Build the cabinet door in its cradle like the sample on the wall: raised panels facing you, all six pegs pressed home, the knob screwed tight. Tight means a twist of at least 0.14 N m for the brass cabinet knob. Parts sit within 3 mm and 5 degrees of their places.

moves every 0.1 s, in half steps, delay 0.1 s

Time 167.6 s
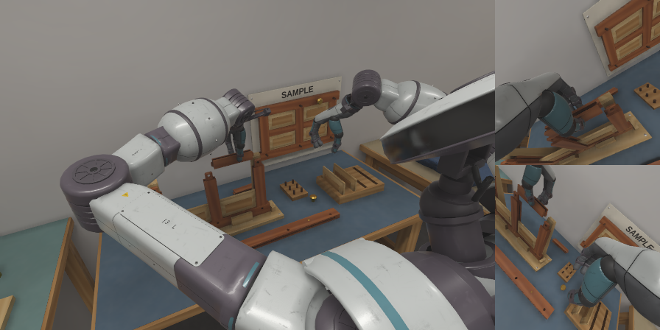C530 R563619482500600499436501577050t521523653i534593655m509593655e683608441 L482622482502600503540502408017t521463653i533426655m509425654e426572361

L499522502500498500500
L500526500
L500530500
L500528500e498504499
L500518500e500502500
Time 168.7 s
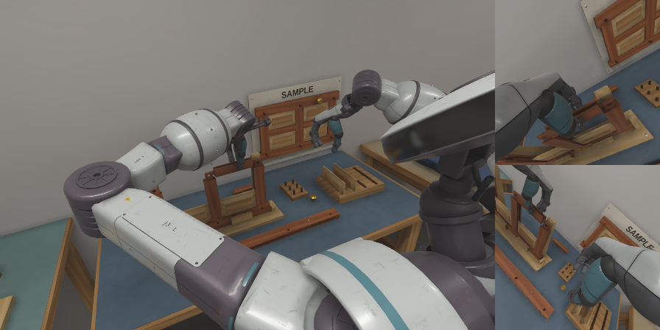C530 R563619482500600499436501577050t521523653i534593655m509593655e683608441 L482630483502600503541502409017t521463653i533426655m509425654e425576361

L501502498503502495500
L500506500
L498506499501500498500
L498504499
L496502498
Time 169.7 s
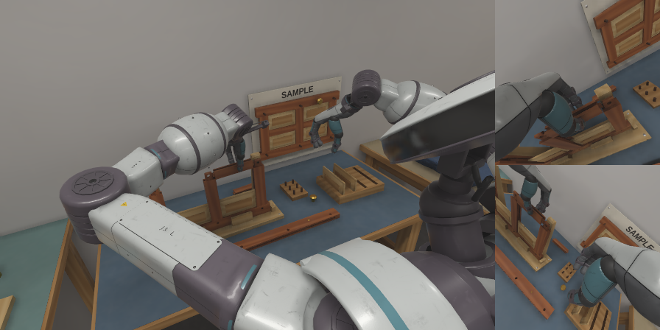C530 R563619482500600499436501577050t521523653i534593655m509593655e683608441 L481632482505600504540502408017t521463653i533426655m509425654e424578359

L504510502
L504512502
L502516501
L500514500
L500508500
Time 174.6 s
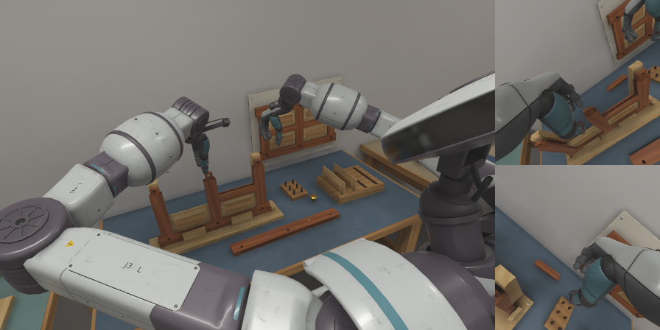C530 R514630526501600497446503584054t521521653i534595655m509595655e629607457 L451618460501600502528502404034t522469653i534415654m509415654e412575331

R448620550504508502500 L389500422498508499500e477524394
R453626544504508502500 L389500422497508501500e483520400
R455632540504508500500 L387502421497508501500e488522407
R458626539504506500500 L387500421498508499500e493520407
R462620535502506501500 L387502421498508499500e496520413
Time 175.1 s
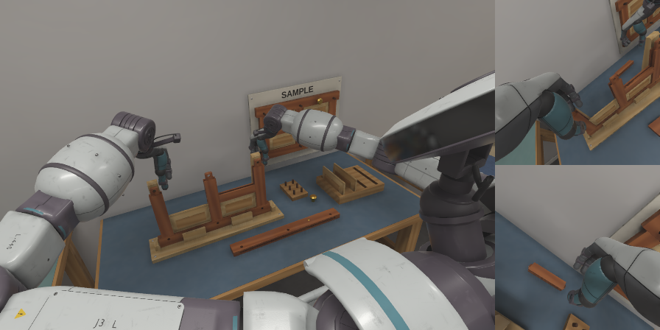C530 R501660539500600498452502588054t521521653i534595655m509595655e611617455 L422618440500600501521501402034t522469653i534415654m509415654e406581304

R473602527 L387500421500508500500e499520421
R483586516504504502500 L390502420499508502500e503518428
R491572509 L390500420497508501500
R496556504 L391500423498508499500
R499538502 L399500429500508500500
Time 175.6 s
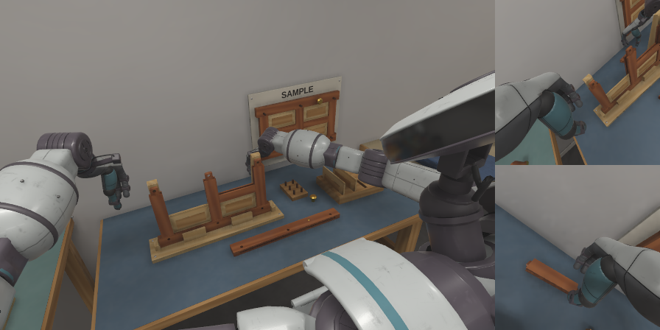C530 R496683544500600499455501589054t521521653i534595655m509595655e599626450 L393618419500600501514501401034t522469653i534415654m509415654e407586284

L412502438500506500500
L432502453499506502500
R502500501 L452500467
L471500481
L488500492498500499500
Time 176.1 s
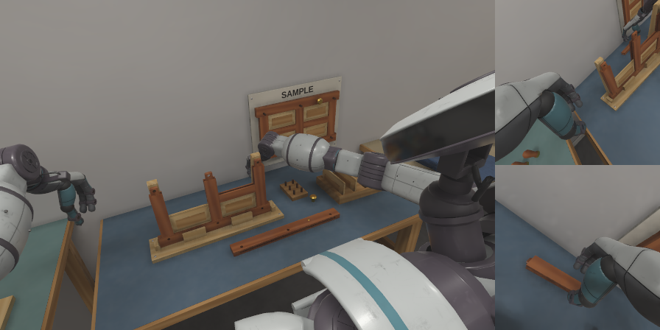C530 R496686544499600500455500589054t521521653i534595655m509595655e598628450 L374618406500600501509501400034t522469653i534415654m509415654e408589275

hold
hold
hold
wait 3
R497516501
R497532501500502500500
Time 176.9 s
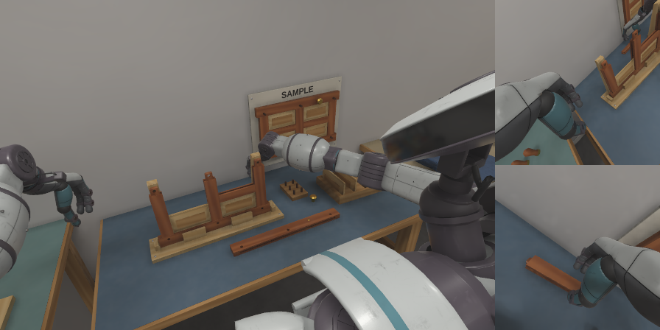C530 R496687544499600500455500589054t521521653i534595655m509595655e598628450 L373618406500600501509501400034t522469653i534415654m509415654e408589275

R498540499
R500534500
R500528500
R500524500
R500514500
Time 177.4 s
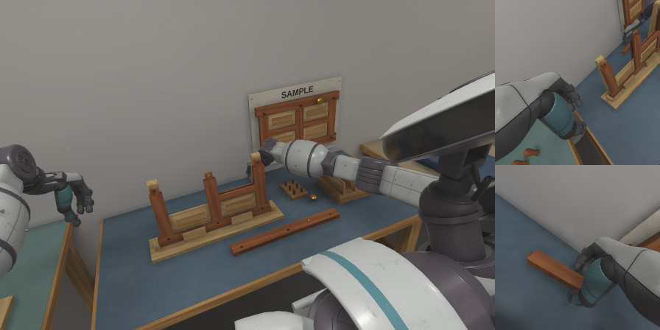C530 R495695544499600499456500590054t521521653i534595655m509595655e596632448 L373618406500600501509501400034t522469653i534415654m509415654e408589275

R500506500
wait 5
R500502500
hold
Rm500500499
hold
hold
Rt500504500i500497500m500497500 Lt500504500i500496500m500496500
Rt500505500i500495500m500496501 Lt500508500i500492500m500492500
Lt500510500i500490500m500490500
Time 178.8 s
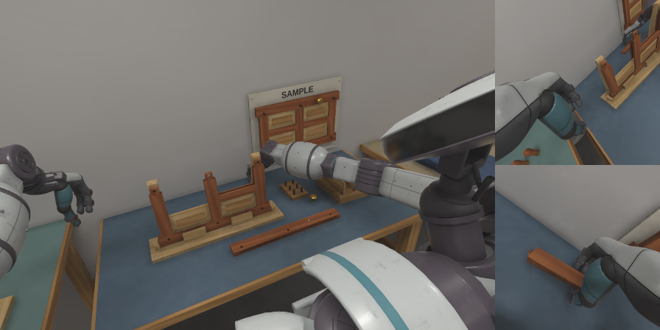C530 R495697544499600500456500590053t521521653i534595655m509594654e595632448 L373618406500600501509501400036t522470653i534414654m509414654e408589275

Rt500504500i500495500m500496500 Lt500508500i500492500m500492500
Rt500504500i500495500m500495500
Ri500495500m500495500
Rt500504500i500495500m500495500
Rt500505500i500495500m500495500
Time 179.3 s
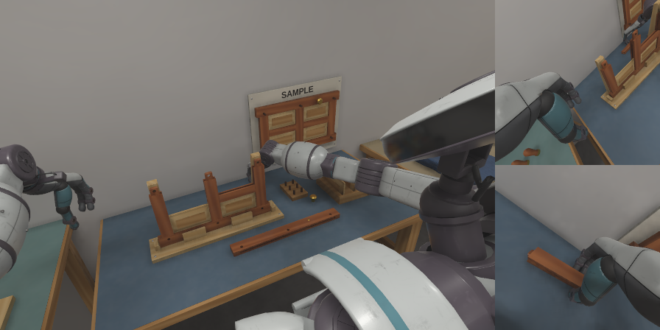C530 R495696544499600499456500590040t521526653i534586655m509587655e595632448 L373618405500600501509501400057t521481653i534403654m509403654e408589275

Ri500495500m500495500
Rt500505500i500495500m500495500
Rt500506500i500495500m500495500
Rt500501500i500500499m500495500
Rt501505499i500498499m500498499
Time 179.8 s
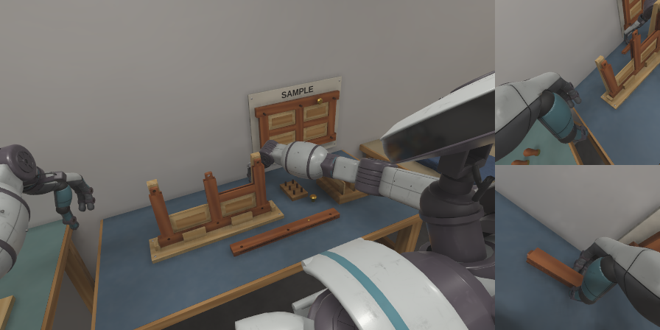C530 R495696544499600499456500590030t521529654i534580655m509580655e595632448 L373618405500600501509501400057t521481653i534403654m509403654e408589275

Rt501513497i499494499m500496498
R500504500t502520495i499491498m499493496
Rt502521495i499490498m499492497
R500488500i499490497m499491497 L513502504498496499500
R502464501t502520495 L540506513493490496500
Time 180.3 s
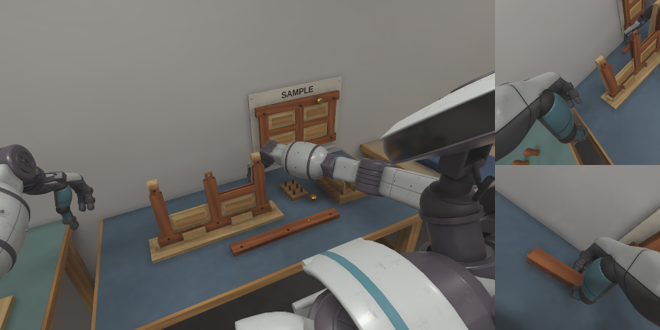C530 R495696544499600499456500590027t521531653i534579655m509579654e595632447 L373618406500600501509501400057t521481653i534403654m509403654e408589275

R501436503500500500500 L572510522489482495500
R501422503498502499500i498490497e506460514 L597512529486474493500e497486523
R499408502492504498500e493448514 L614514532482470491500
R495392502488506496500e476434513 L623514535480468490500
R490376502487506496500 L627518537479466489500
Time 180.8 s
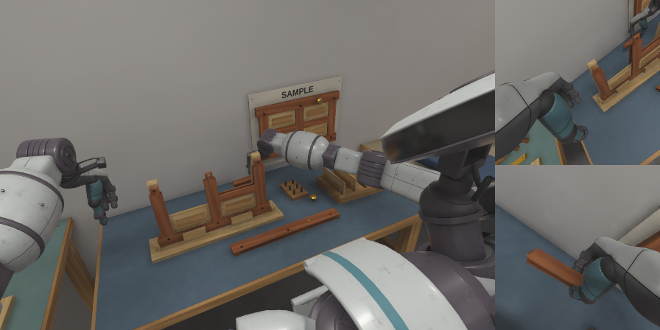C530 R496681544500600498457502590027t521531653i534579655m509579654e597625450 L392621411507599491526490404057t521481653i534403654m509403654e407587280

R487364503486508493500 L626518539479464487500
R488362501484508492500 L627518537479464487500e498478580
R487360498483508494500 L627518537479466487500e501474583
R496362496484506496500 L627516537479466489500e504476594
R503362490485504504500 L628518535479466489500e509478598
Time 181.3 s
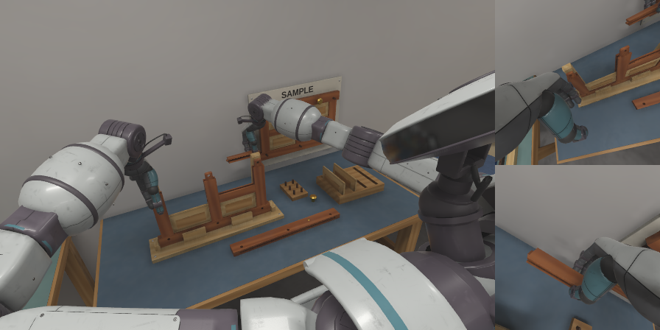C530 R493647544504599484464516592027t521531653i533579655m509579654e583603450 L426625420522595477551469420057t521481653i534403654m509403654e406582298

R515376483486498515500 L620516533483468489500e512480589
R530394472487490527500 L600516528485474490500e513482576
R546414467489486535500 L585518522486480493500
R555428458490482547500e643558536 L570526513489484495500
R562440448490478555500e653580525 L557536502495490497500
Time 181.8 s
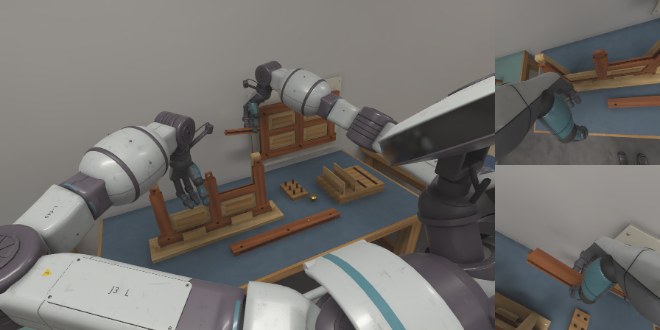C530 R497617538490596473456521588027t521531653i533579655m509579654e592593453 L455630427537588470566452442057t521481653i534403654m509403654e409577320

R569448443488476559500 L538542490497494496500
R570452441490476560500 L524538488
R566454444489476562500 L509522491
R564458443489474562500
R566462435492472561500
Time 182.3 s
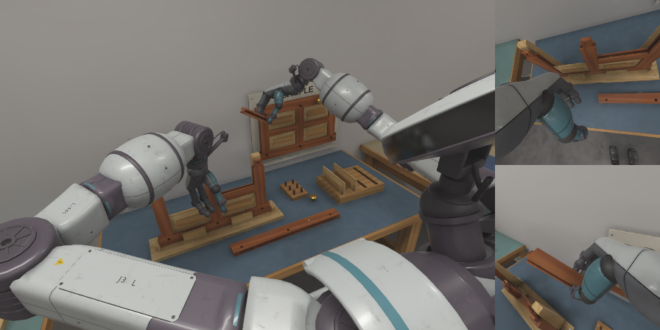C530 R512601523453579461434498575027t521531653i533579655m509579654e625616456 L465638426541586470568449447057t521481653i534403654m509403654e409579324

R568468422495470558500
R565486403504470547500e559602458
R556508385511472532500e561594454
R541530373520476514500
R531546370527478500500
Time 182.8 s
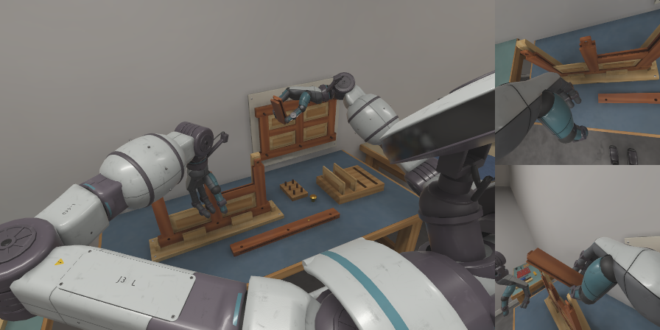C530 R527594500436556448425467557027t521531653i533579655m509579654e642641446 L465638426541586470568449447057t521481653i534403654m509403654e409579324

R524552371530480493500
R521556378531484491500t501519495m500491496
R514540418521488493500
R506518465
hold
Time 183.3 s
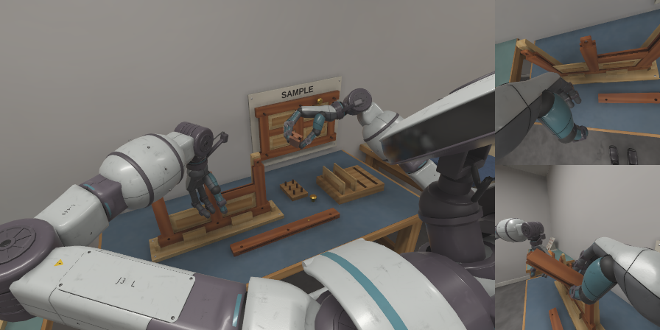C530 R534606471445570455417458536027t521531653i533579655m509579654e656653437 L465638426541586470568449447057t521481653i534403654m509403654e409579324

R497504501
R498502499
hold
R502500496
hold
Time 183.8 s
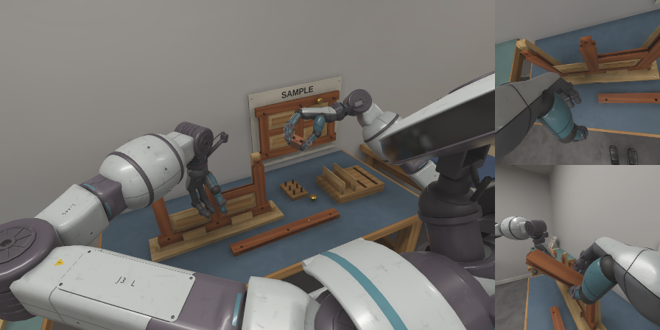C530 R534607470446570454416458535027t520531653i533579655m509579654e656653437 L465638426541586470568449447057t521481653i534403654m509403654e409579324

hold
hold
R507522450513496496500
R513546399527490491500
R509568375535492488500
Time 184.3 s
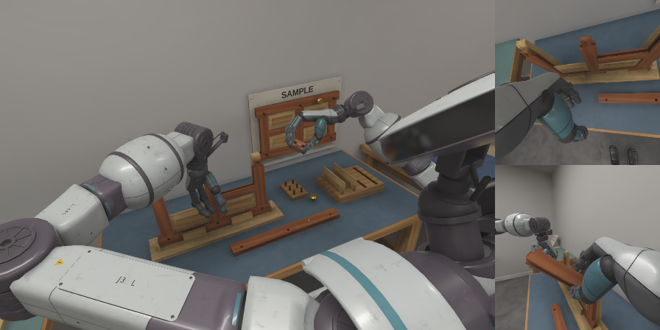C530 R535610464448574458415458531027t520532653i533579655m509579654e657654436 L465639426541586470568449447057t521481653i534403654m509403654e409579324

R500578384534500490500
R479596404530510495500
R458608428527518500500 L499502502
R440614450521526502500
R429614467519534507500
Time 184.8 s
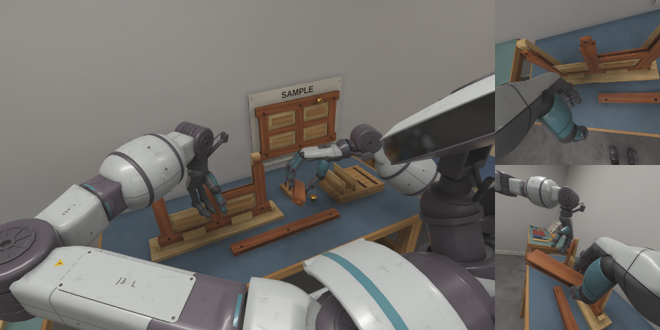C530 R530634440450585484414455525027t520531653i534579655m509579654e669664424 L465638426541586470568449447057t521481653i534403654m509403654e409579323

R423606475519536512500
R420592478521536513500
R423566479520532514500t503519496
R428542482520528514500
R437522487518522513500
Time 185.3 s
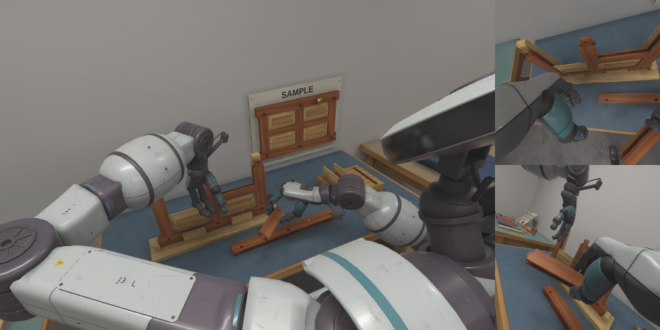C530 R511657435441580513430441540027t521531653i534579655m509579654e657689403 L465639426541586470568449447057t521481653i534403654m509403654e409579324

R445510490518518513500
R447502489517516515500
R447494489519516516500
R447488489519514516500
R447484489518512513500e438526444
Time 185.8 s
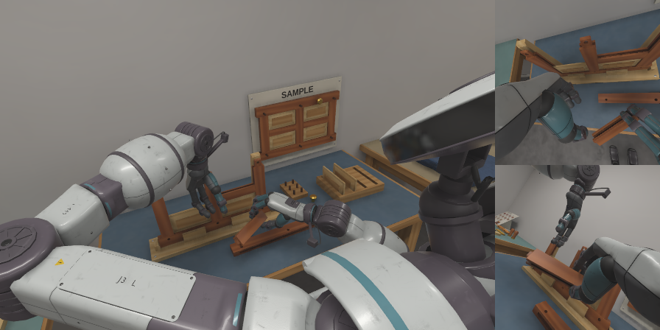C530 R496657433435568534445427539027t521531653i534579655m509579654e638704383 L465639426541586470568449447057t521481653i534403654m509403654e409579324

R449480490518512513500e446516460
R451478491519512516500e445516457
R455480491517510515500e444518447
R463484493514506512500e448516447
R479488494508504506500e468508466
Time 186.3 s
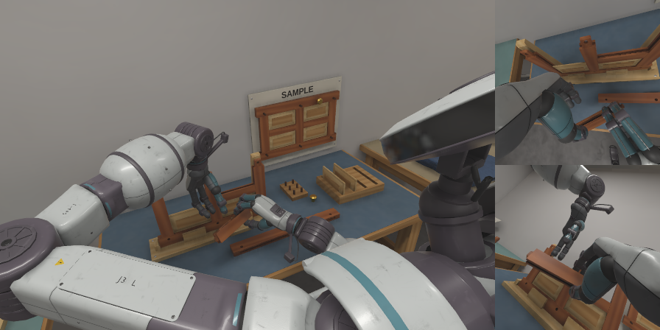C530 R484651431431553550458415532027t521531653i534579655m509579654e623710370 L465639426541586470568449447057t521481653i534403654m509403654e409579324

R494498499e489504486
hold
hold
hold
hold
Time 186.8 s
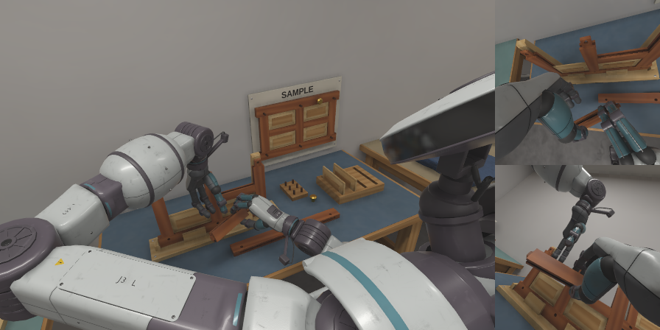C530 R482650431431550552460414531027t521531653i534579655m509579654e619711365 L465639426541586470568449447057t521481653i534403654m509403654e409579324

hold
hold
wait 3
R499500502
hold
hold
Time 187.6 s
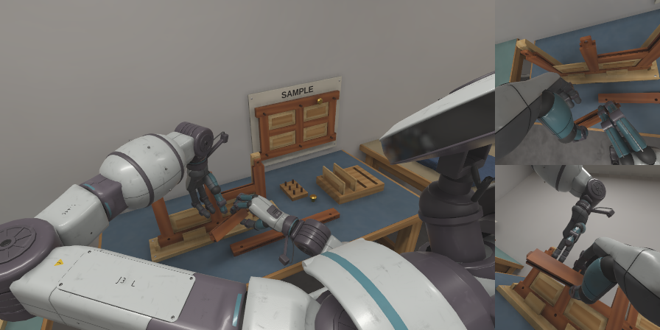C530 R482650431431550552460414531027t521531653i534579655m509579654e619711366 L465639426541586470568449447057t521481653i534403654m509403654e409579324

hold
L509520496498502499500t500495500i500503500m500503500
L518538491499506497500t500494500i500505500m500505500
L521546488499506497500t500494500i500505500
L519538489t500496500i500505500m500505500
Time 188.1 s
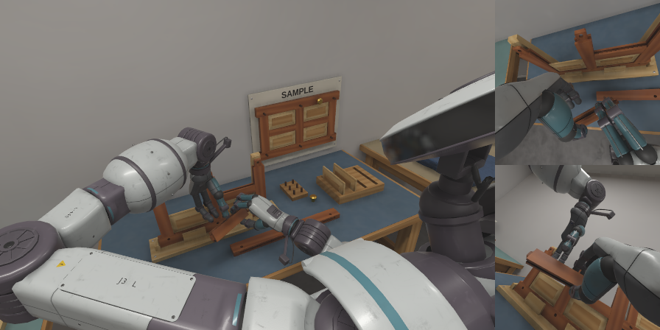C530 R482650431431550552460414531027t521531653i534579655m509579654e619711366 L467643425541586468566448445049t522476653i534407655m509407654e409581324

L517534488t500497500i500505500m500505500
L514528489501500498500t500497500i500505500m500505500
L508518493t500497500i500505500m500505500
Lt500497500i500505500m500505500
Lt500496500i500505500m500505500
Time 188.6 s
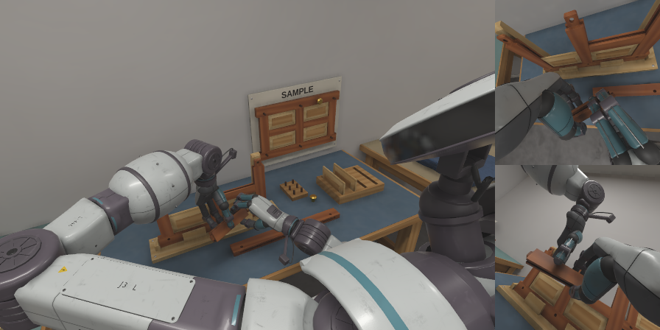C530 R482650431431550552460414531027t521531653i534579655m509579654e619711366 L471651422542585468565448445037t522471653i534414655m509414654e409584323

Lt500496500i500505500m500505500
Lt499496500i500505500m500505500
Lt499496500i500505500m500505500
Lt500496500i500505500m500505500
Lt500496500i500505500m500505500
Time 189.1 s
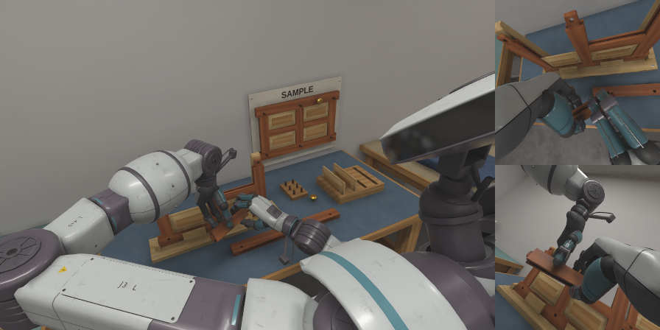C530 R482650431431550552460414531027t521531653i534579655m509579654e619711366 L471650422542585468565448445023t521466653i534422655m509422654e409584323

Lt500495500i500499500m500505500
Lt500497499i500502499m500501499
Lt501491497i499506498m500504498
Lt501484495i499510497m500507496
Rt502515497i499492498m499493498 Lt502482495i498510497m500509496
Rt501505499i500497499m500498499
